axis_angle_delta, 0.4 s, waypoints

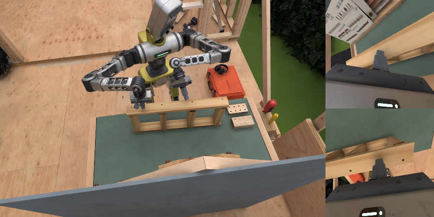R 386 -252 302, 0 0 -100, -34 -94 0, 0. L 445 -3 310, 75 -1 -66, -58 -49 -65, 0. Base. Camera 1029 -374 1317, -49 18 -85, 41 91 -4

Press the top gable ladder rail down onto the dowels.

right position: 0.0 0.0 0.0; rotation: -0.73 -0.31 -0.61 0.1; gripper: 0.0
left position: 3.3 5.4 -0.4; rotation: -0.27 0.74 0.62 26.3
base: 0.0 0.0 0.0
